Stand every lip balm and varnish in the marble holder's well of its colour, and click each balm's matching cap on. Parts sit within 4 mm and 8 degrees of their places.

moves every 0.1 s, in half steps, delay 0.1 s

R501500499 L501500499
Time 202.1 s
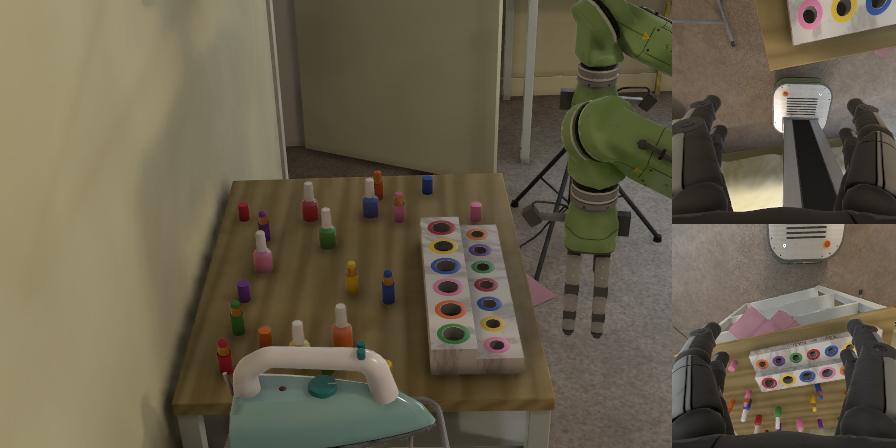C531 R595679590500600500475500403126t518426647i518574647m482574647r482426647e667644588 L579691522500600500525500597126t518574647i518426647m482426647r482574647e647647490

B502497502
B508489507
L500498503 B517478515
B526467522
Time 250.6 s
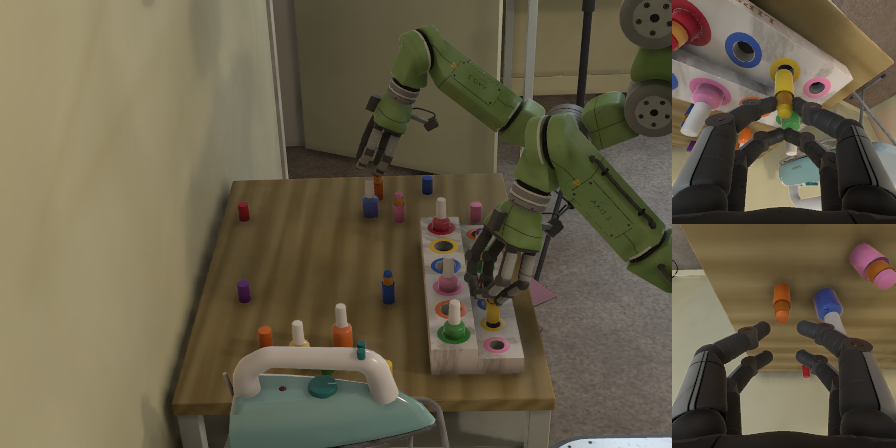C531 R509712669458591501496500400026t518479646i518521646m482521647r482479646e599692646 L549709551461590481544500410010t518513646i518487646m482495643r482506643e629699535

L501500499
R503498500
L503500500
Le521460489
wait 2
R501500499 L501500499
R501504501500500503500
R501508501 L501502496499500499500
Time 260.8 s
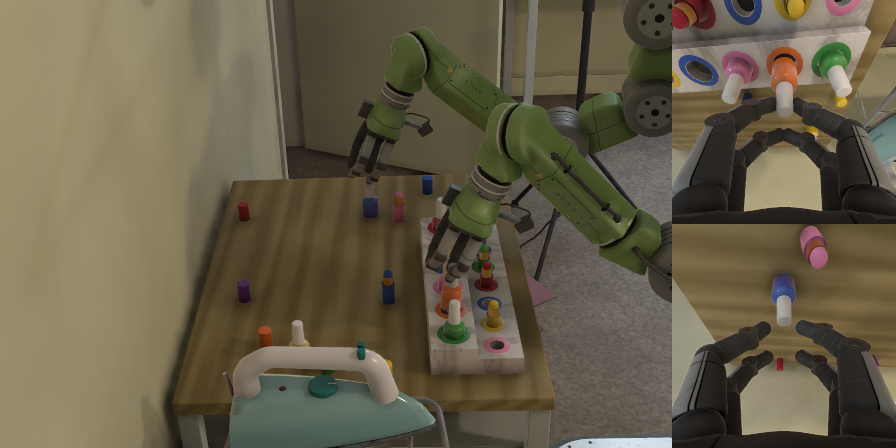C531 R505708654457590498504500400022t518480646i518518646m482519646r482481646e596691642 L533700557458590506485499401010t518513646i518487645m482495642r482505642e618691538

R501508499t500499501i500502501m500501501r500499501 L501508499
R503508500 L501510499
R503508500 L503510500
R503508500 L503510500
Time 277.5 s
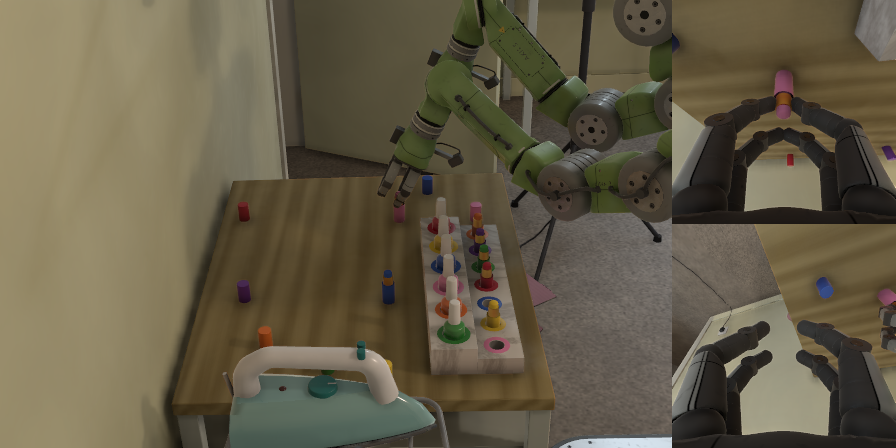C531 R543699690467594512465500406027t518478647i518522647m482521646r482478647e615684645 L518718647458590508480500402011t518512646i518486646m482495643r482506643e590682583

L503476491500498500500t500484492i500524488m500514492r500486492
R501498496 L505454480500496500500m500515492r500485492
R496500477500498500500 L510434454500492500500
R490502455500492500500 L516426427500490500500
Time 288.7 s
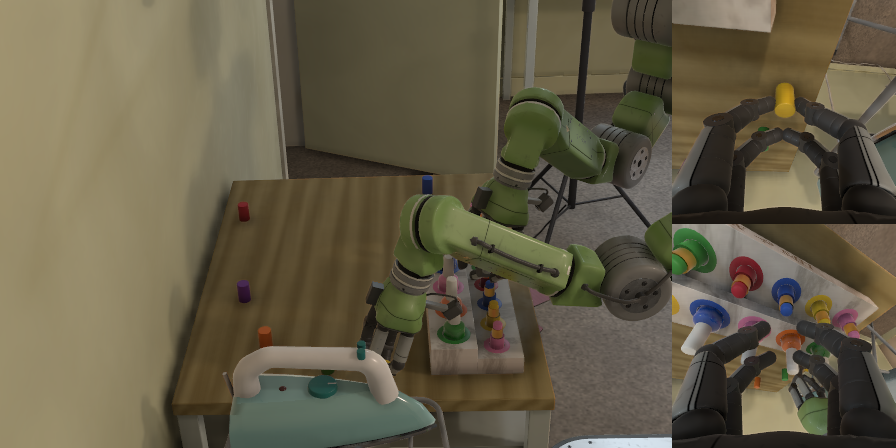C531 R546702565467593485541500409026t519479646i518521646m482519646r482481646e613687618 L505723529465594499502499400015t518516647i518485646m482493643r482505643e598694534

R427438505497506509500 Lt500488496i500517494m500506498r500495498
R408468510496508510500 Lt500492497i500512496m500500501r500500501
R401488512495508511500r500499500 L501496501t500493498i500510497m500499501r500502501
R400502510495508511500 L506480505500498500500
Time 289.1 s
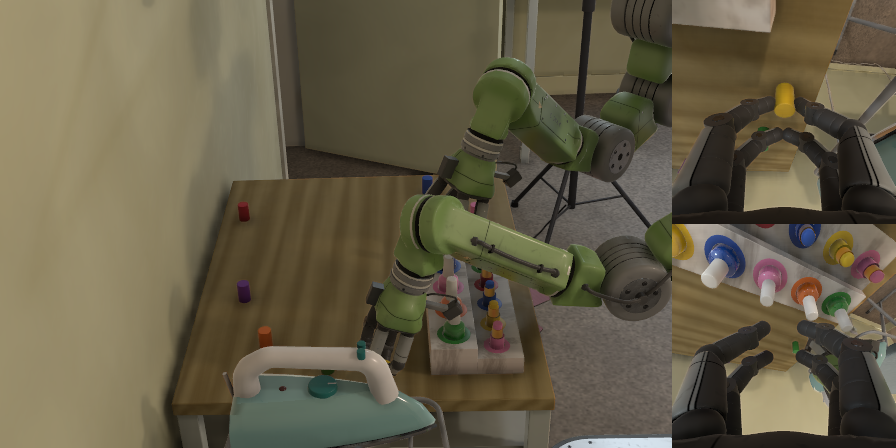C531 R528693566461591485536500407027t519479646i518522646m482521646r482479646e602682613 L505723529465594499502499400016t518516647i518484647m482492644r482506644e598694534

R398506509496508513500 L516458512500494500500t500493498
R398508509495508514500 L530434520499490501500m500499500
R401508509495508514500 L545420528500484500500
R401508509495508514500 L552412535500482500500t500492497i500512496m500501499r500498499
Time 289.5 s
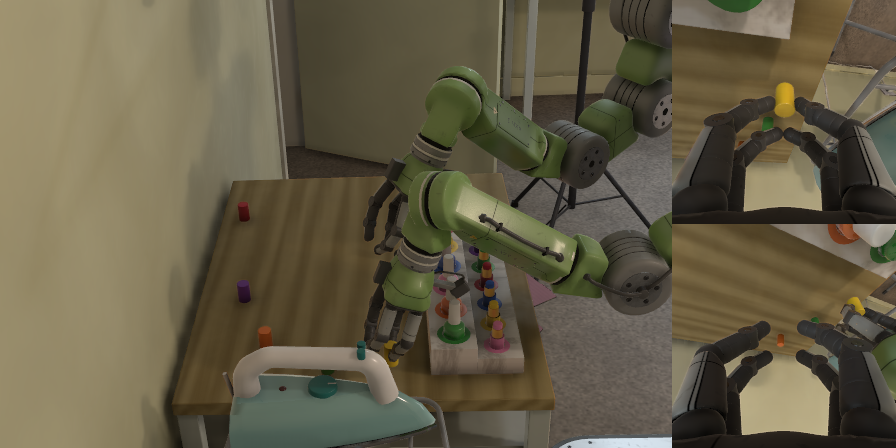C531 R506695568453587485531500405027t519479646i518522646m482521646r482479646e591683611 L511712533465593496509499400016t518517647i518484647m482491644r482507644e600691536

R400508510495508514500e455488496 L555412538500480500500t500491497i500513495m500503499r500497499e506478508
R398508509495508514500 L556416539500478500500t500490496i500514494m500504498r500496498
R400510507495508514500 L556422539501478499500t500489496i500515494m500505498r500495498
R405510507496508513500e474498498 L568440542500478497500t500488495i500516493m500506497r500494497e546442510
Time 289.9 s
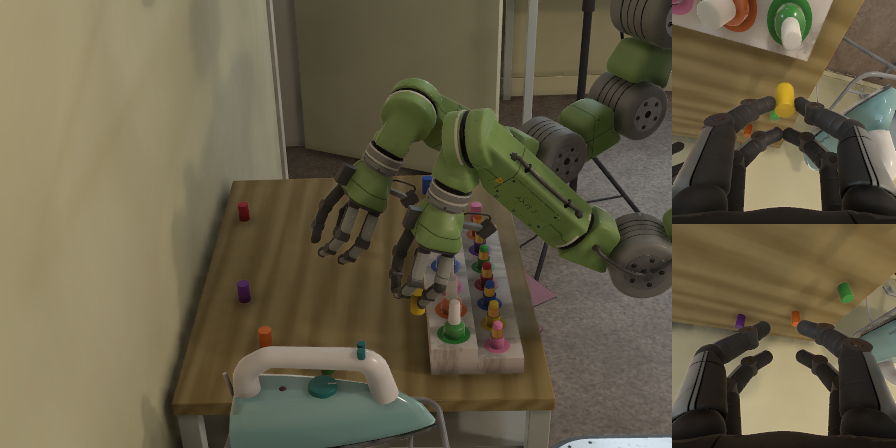C531 R484697570445582486525500403027t519479646i518522646m482521646r482479646e581679610 L522694540465593491524500403016t518516647i518485647m482493643r482506643e604684539

R415508508496508513500e459482497 L579464541500476497500m500505498r500495498e534466505
R437504506499506510500e479490499 L590496538499478499500e572488496
R459504503499504507500e477492498 L593526532500482500500m500505498r500495498
R480502501e492494500 L586548526501486499500i500517493m500506497
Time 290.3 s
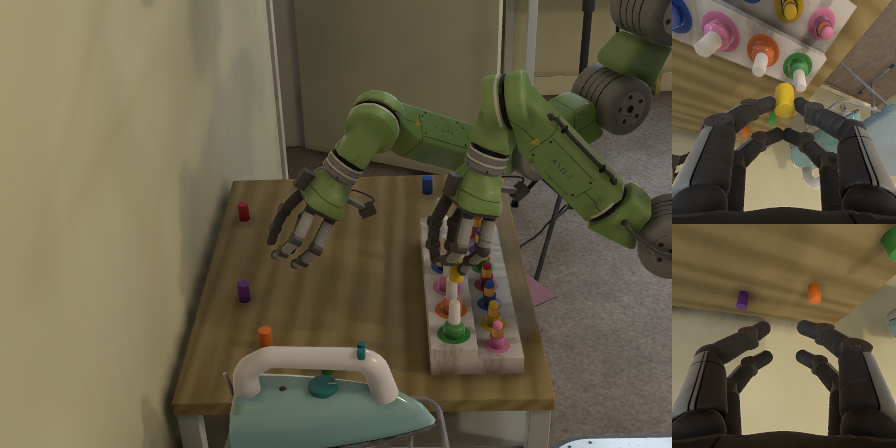C531 R470698571439579487521501402027t519479646i518522646m482521646r482479646e574676609 L539692548466593486538499408015t518516647i518485647m482493643r482505643e619681538

Re499498501 L568558518500488497500r500494497e535520489
L541554511500492497500
L520542505500496500500t500490496i500515494m500504499r500496499e525520488
L509522503t500493498i500510497m500499501r500501501e515504492
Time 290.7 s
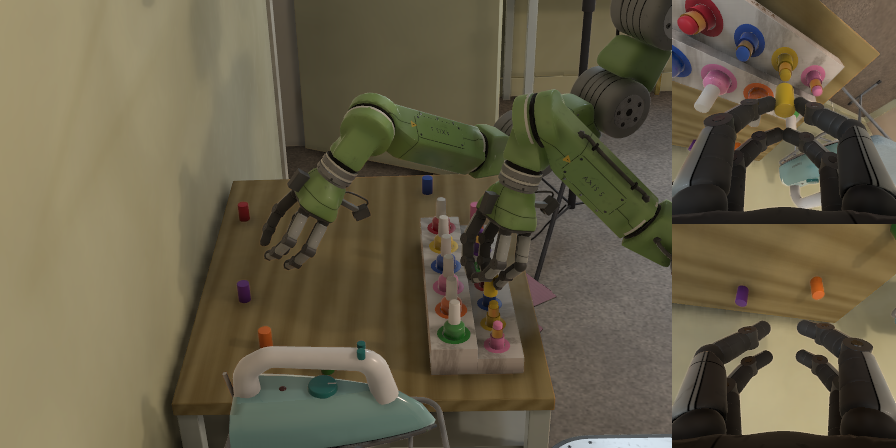C531 R469698571439578487521500402027t519479646i518522646m482521646r482479646e574675609 L549703550468593484544500410015t518516647i518485647m482493643r482505643e627688535

Lt500494498i500509497m500498501r500502501e506498497
hold
L501500501i500508497m500498500r500502500
L501500501
Lt500494498
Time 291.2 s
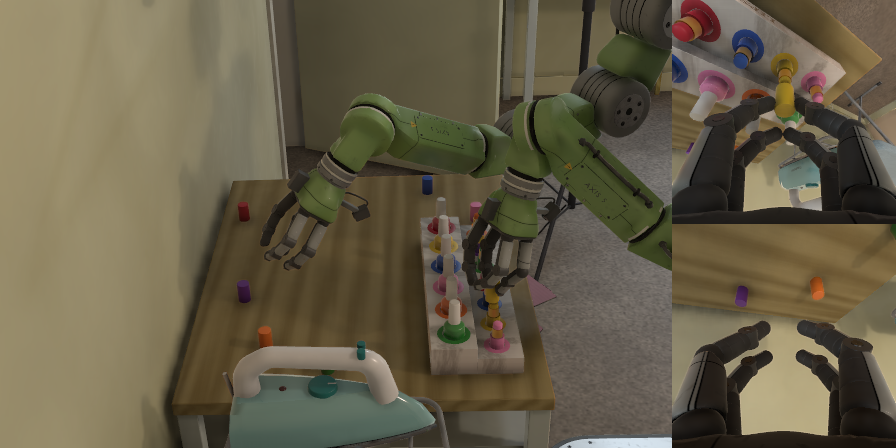C531 R469698571439578487521500402027t519479646i518522646m482521646r482479646e574675609 L549704551468593484544500410016t518516647i518484647m482491644r482508644e628687535

L504500501i500509497m500501500
L506504503t500493497i500510496r500499500
L506516503r500498500
L503528503m500501500
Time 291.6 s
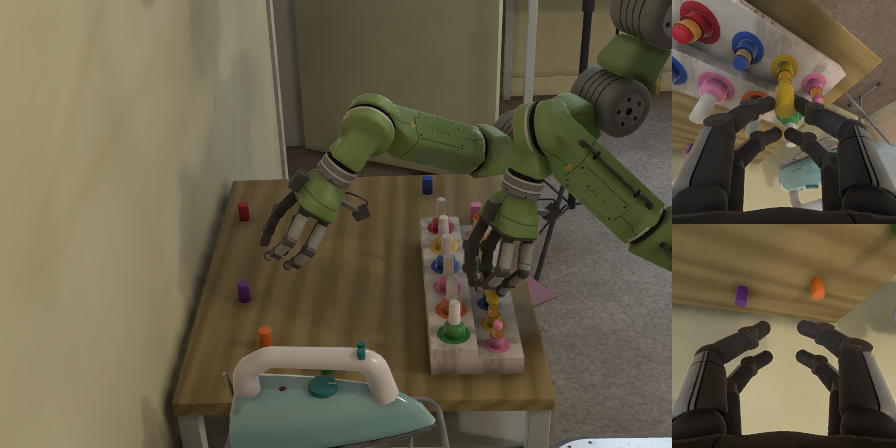C531 R469698571439578487521500402027t519479646i518522646m482521646r482479646e574675609 L549705551468593484544499410016t518516647i518484647m482491644r482508644e629689535

L501534501e510516495
L501532501
L503520500
hold
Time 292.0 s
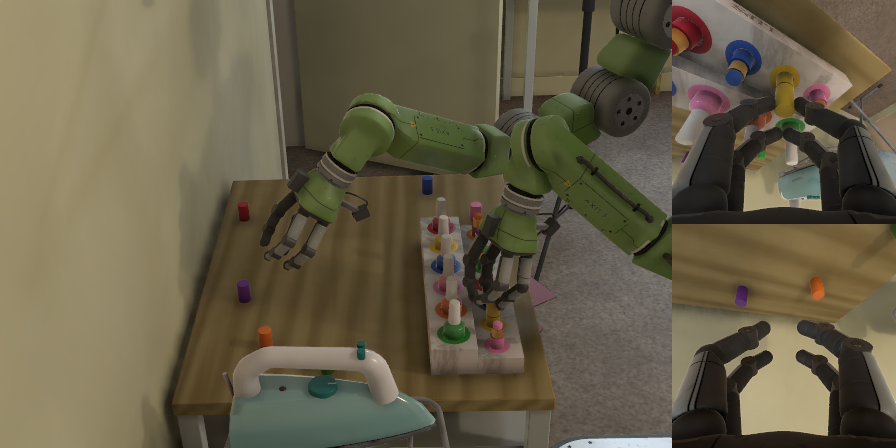C531 R469698571439578487521500402027t519479646i518522646m482521646r482479646e574675609 L549711551468593484544500410016t518516646i518484646m482491644r482507644e630691534

Lt500492497i500512496m500502499r500498499
Lt500491497i500514495m500504498r500496498
R500500500t500498500i500501500m500502500r500499500 Lt500493497i500511496
R497506492 L501500501t500498499i500504499m500501500r500499500
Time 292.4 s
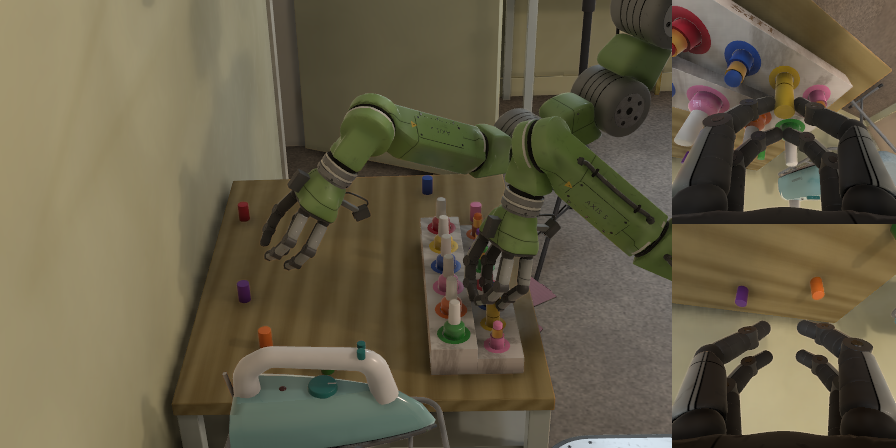C531 R469698571439578487521500402027t519479646i518522646m482521646r482479646e574675609 L549711551468593484544500410016t518516646i518484646m482492643r482506643e631692534

R491516480499498501500 Lt500501500i500499500m500498501r500502501
R482530464 Lt500501500i500498500m500497501r500503501
R476542453500496500500 L503498500t500502500i500498500m500497500r500503500
R474548446500496500500 Lt500503500i500498500m500497500r500503500
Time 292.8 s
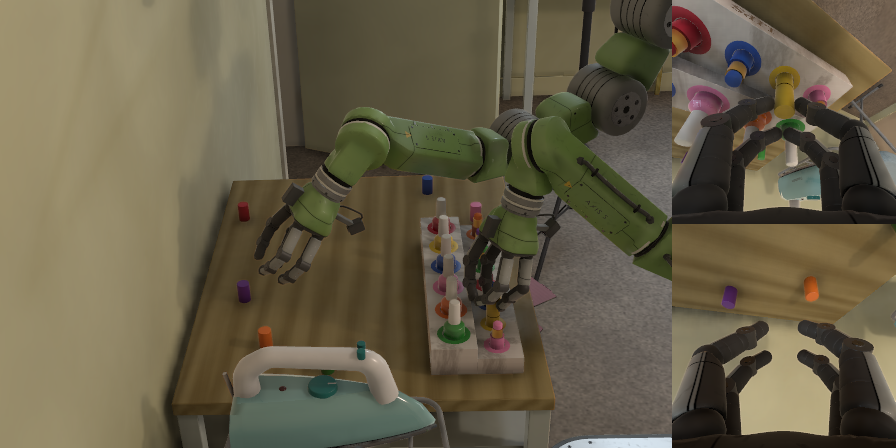C531 R465704564439578486522500403029t519477646i518522646m482523646r482478646e571673606 L550711551468593484544499410020t518518646i518482646m482490644r482508644e631691534

R476550447499496501500 Lt500506500i500494500m500492501r500508501
R479546455499496501500 Lt500504500i500495500m500491502r500511502
R485542467 L501496501i500497500m500491502r500511502
R491530480 L500478503500504503500m500494501
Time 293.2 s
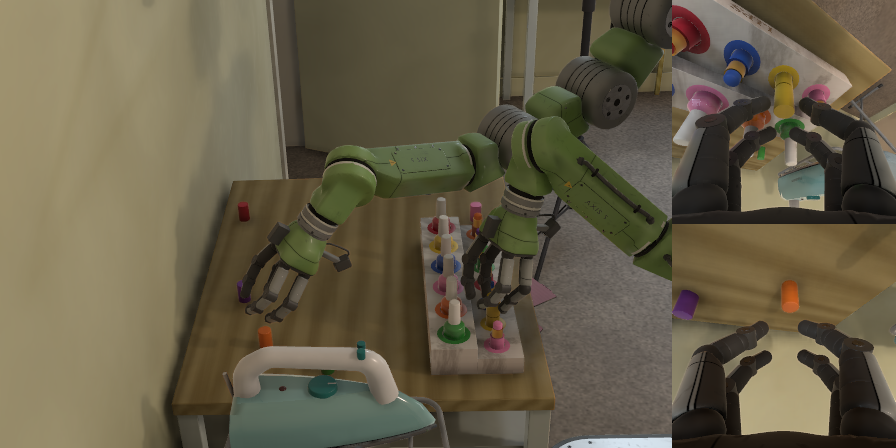C531 R460714554439578485524500403029t519477646i518522646m482523646r482478646e567669600 L549711551468593484544500410029t518523646i518477647m482482646r482518646e631691534

R497522492 L496460502499510504500m500496501r500505501
L489454500496520510500
R503504500 L483458498493528516500
R501498501 L480468498494532519500
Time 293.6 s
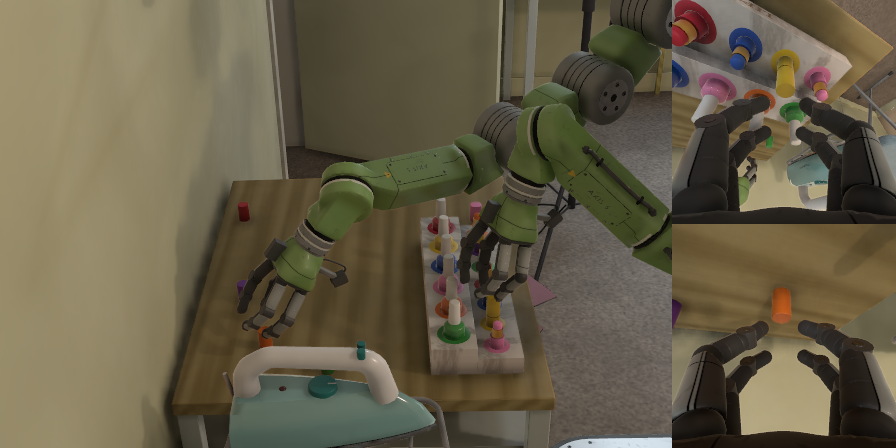C531 R459718553439578484525500403029t519477646i518522646m482523646r482478646e566668600 L547703550460591487532500405029t518523646i518477647m482478647r482522646e630690534

L480476498496532519500
L480484498496532519500
L481488496496534519500
L481492496499532518500
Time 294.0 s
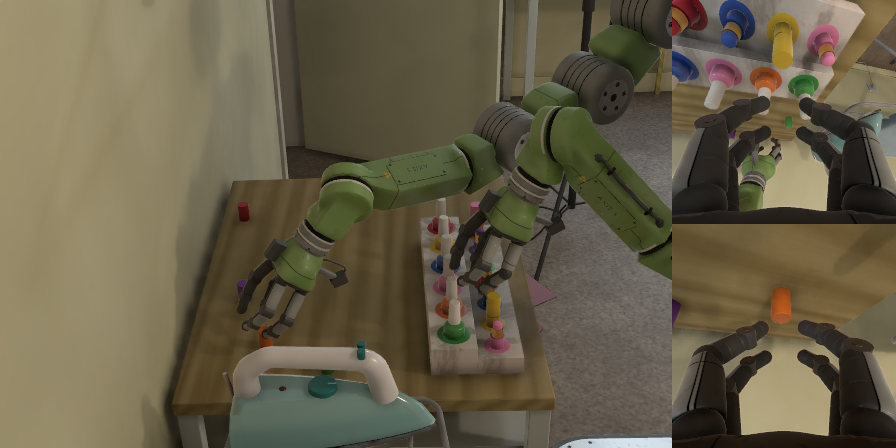C531 R459718553439578484525500403029t519477646i518522646m482523646r482478646e566668600 L542699550446584496508500400029t518523646i518477647m482478647r482522647e633695534

L484492496501530517500
L489494498500522514500
L493496499500516511500
L496498502
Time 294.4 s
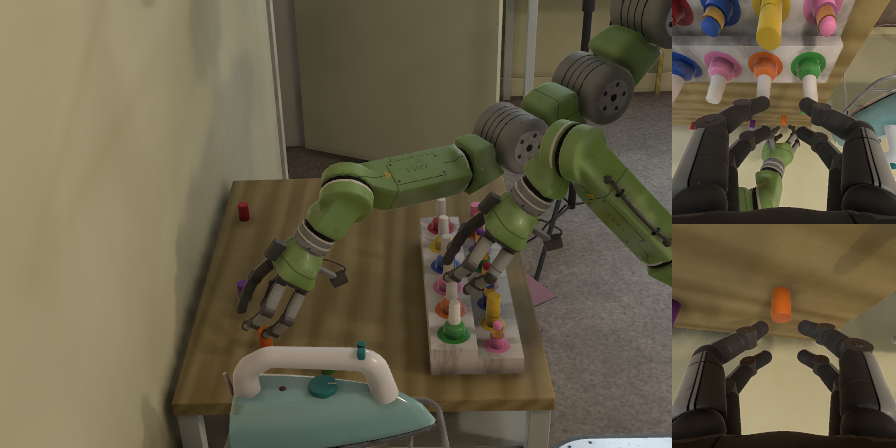C531 R459718553439578484525500403029t519477646i518522646m482523646r482478646e566668600 L538698549438578506491500400029t518523646i518477647m482478647r482522647e636698534

hold
hold
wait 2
R504506504500498500500
R504512507 L501498501500502500500
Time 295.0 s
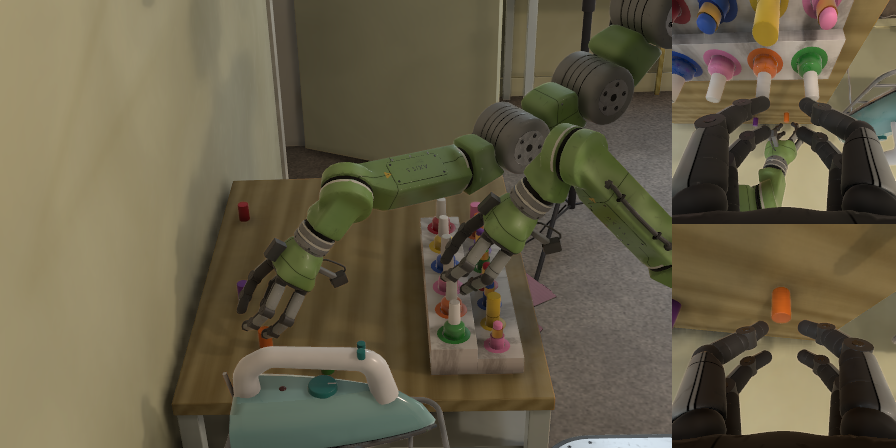C531 R459718553439578484525500403029t519477646i518522646m482523646r482478646e566668600 L538698549438578507490500401029t518523646i518477647m482478647r482522647e636698534

R503514506
R503512503 L501498501500500500500
R501510501
R503510503
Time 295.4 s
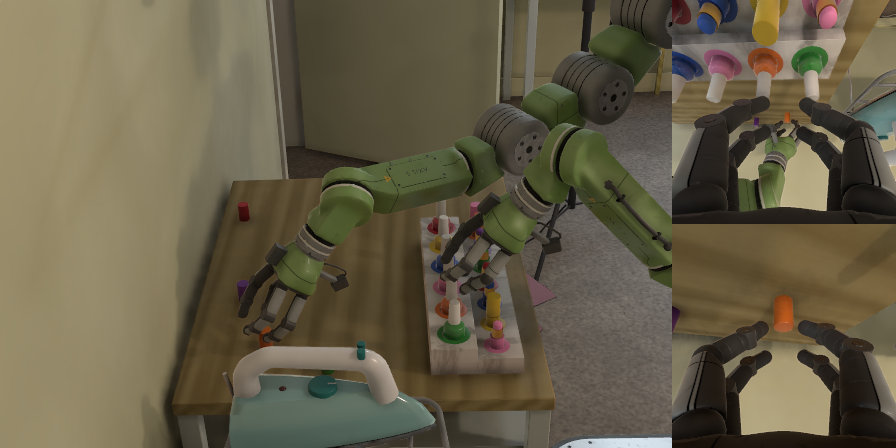C531 R459721554439578484525500403029t519477646i518522646m482523646r482478646e566669600 L538698549438578507489500401029t518523646i518477647m482478647r482522647e635698534

hold
hold
hold
R501498501
